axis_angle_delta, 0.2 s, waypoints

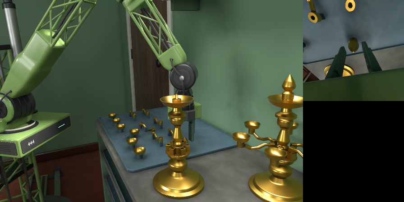R 824 -11 805, 0 0 -100, 79 61 0, 42. Base. Camera 937 -797 1170, -27 93 -25, 96 27 -5

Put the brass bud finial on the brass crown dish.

position: 0.0 0.0 -1.6
base: 0.0 0.0 0.0
